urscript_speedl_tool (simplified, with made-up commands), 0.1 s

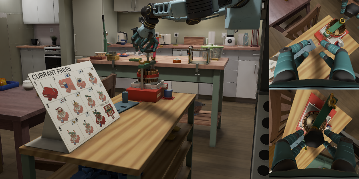R 79 137 1728, 0 100 0, 98 0 18, 51, tips 19 -34 130, 19 33 131, -19 34 131, -19 -33 131. L 27 103 1504, -31 79 54, 87 1 49, 31, tips 18 24 131, 19 -23 131, -19 -23 131, -19 23 131. Base. Camera 424, 0 21 98, 100 0 0

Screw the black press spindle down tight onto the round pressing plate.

right: speedl(in_tool([0.000, 0.000, 0.000, 0.00, 0.00, 0.18]), a=5)
right: rq_move(162)
right: set_thumb([0.000, 0.000, 0.000])
right: set_index([0.000, 0.000, 0.000])
right: set_middle([0.000, 0.000, 0.000])
right: set_ring([0.000, 0.000, 0.000])
left: speedl(in_tool([0.000, 0.000, 0.000, 0.00, 0.00, 0.00]), a=5)
left: rq_move(186)
left: set_thumb([0.000, 0.000, 0.000])
left: set_index([0.000, 0.000, 0.000])
left: set_middle([0.000, 0.000, 0.000])
left: set_ring([0.000, 0.000, 0.000])
set_base([0.000, 0.000, 0.00])
